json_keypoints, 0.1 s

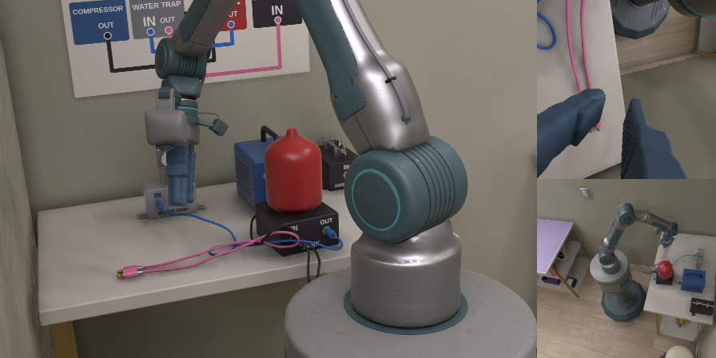R 302 369 147, -38 3 -92, -92 7 38, 23. Base. Camera -913 107 606, 94 8 -33, 6 -100 -5
{"arm": {"points": [347.7, 364.6, 257.8, 322.1, 367.2, 138.6, 282.1, 370.3, 155.2]}, "base": [0.0, 0.0, 0.000]}

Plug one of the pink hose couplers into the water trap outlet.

{"arm": {"points": [350.4, 427.9, 247.8, 328.6, 426.1, 127.8, 288.3, 420.9, 143.1]}, "base": [-0.1, 0.0, 0.000]}
